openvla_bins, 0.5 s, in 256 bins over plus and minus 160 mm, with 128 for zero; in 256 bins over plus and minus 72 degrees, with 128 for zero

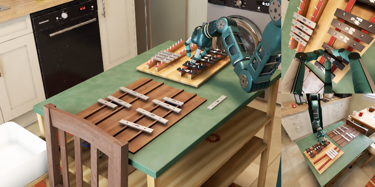R 236 -161 1754, -23 66 72, 73 61 -32, 32, tips 0 -23 153, 21 12 152, -22 13 153. Base. Camera 802, -5 -87 -48

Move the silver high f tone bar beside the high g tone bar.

72 136 84 165 94 77 53 128 128 128 128 128 128 129 127 127 128 128 128
